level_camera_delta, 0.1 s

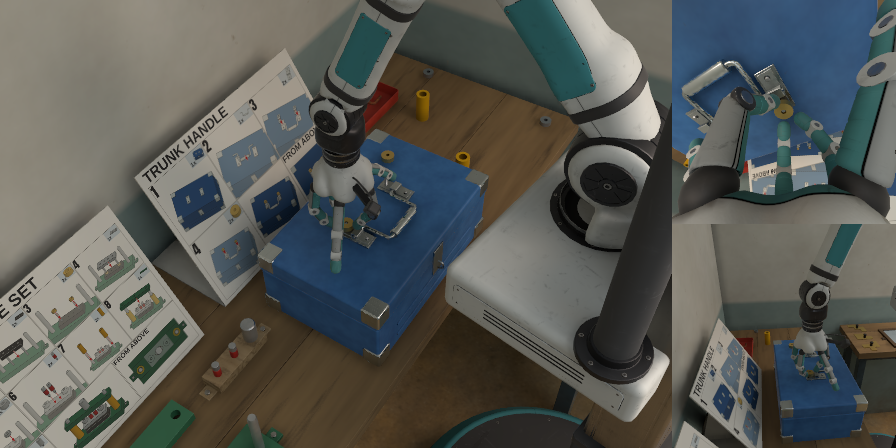R -37 1029 914, 0 100 0, -90 0 44, 27, tips 0 -21 146, 112 -36 130, 12 17 146, -13 17 146, -112 -36 129. Base. Camera 1213, -4 75 66, 100 5 0

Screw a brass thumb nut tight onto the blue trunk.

R501500500500449500500t500500500i501500499m500499500r500500500l500500500 B500500500
